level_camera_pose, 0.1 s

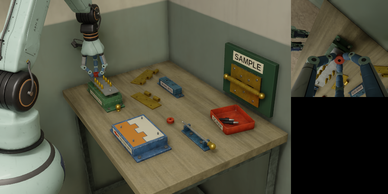R -248 638 1373, -1 100 0, 83 1 55, 21, tips 0 -19 146, 16 9 146, -16 10 146. Base. Camera 728, -3 49 87, 100 6 0
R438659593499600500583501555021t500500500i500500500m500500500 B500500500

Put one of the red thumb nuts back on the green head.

R438659593499600500583501556006t500508497i490496496m509494496
